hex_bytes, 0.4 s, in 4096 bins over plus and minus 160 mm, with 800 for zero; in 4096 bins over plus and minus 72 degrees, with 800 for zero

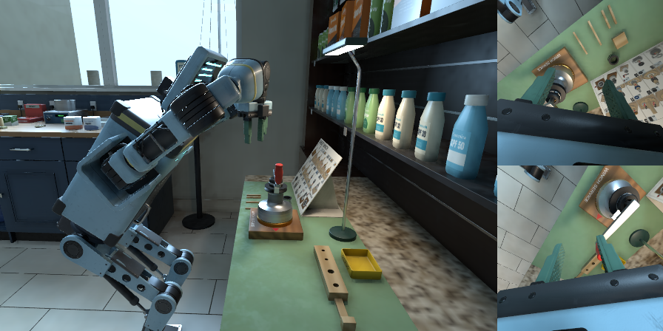R 20 181 945, -2 100 2, 70 0 72, 50. L 36 207 1218, 0 100 0, 75 0 66, 74. Base. Camera 559, 0 28 96, 100 -1 0

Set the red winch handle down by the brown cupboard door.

7FD9E29027F980D99A8BE7D992D90B8078069CB53C800800800
